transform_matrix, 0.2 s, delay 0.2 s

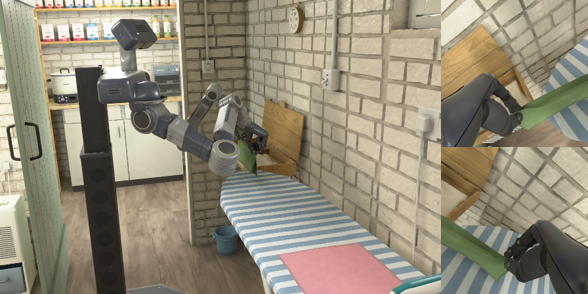R 506 -93 182, 0 9 -100, 100 0 0, 0, tips 17 32 124, 24 44 123, 5 42 123, -10 43 56, -22 42 51. L 503 104 194, 0 -10 -100, -100 0 0, 0, tips 14 -33 123, 18 -46 124, 6 -49 122, -10 -43 56, -22 -42 51. Base. Camera -6 -1651 651, 22 94 -26, 97 -23 -3
right matrix: 0.000 1.000 -0.001 0.506 0.996 0.000 0.088 -0.093 0.088 -0.001 -0.996 0.182; gripper: 0.000; thumb: 0.017 0.032 0.124; index: 0.024 0.044 0.123; middle: 0.005 0.042 0.123; ring: -0.010 0.043 0.056; little: -0.022 0.042 0.051
left matrix: -0.003 -1.000 -0.001 0.503 -0.995 0.003 -0.099 0.104 0.099 0.001 -0.995 0.194; gripper: 0.000; thumb: 0.014 -0.033 0.123; index: 0.018 -0.046 0.124; middle: 0.006 -0.049 0.122; ring: -0.010 -0.043 0.056; little: -0.022 -0.042 0.051
base: 0.000 0.000 0.000

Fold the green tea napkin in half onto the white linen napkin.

right matrix: 0.000 1.000 -0.001 0.506 0.996 0.000 0.087 -0.091 0.087 -0.001 -0.996 0.182; thumb: 0.019 0.057 0.114; index: 0.019 0.034 0.119; middle: 0.005 0.033 0.118
left matrix: -0.003 -1.000 -0.002 0.503 -0.995 0.003 -0.100 0.105 0.100 0.001 -0.995 0.194; thumb: 0.017 -0.050 0.117; index: 0.019 -0.036 0.119; middle: 0.005 -0.046 0.120; little: -0.021 -0.042 0.051
base: 0.000 0.120 -0.002
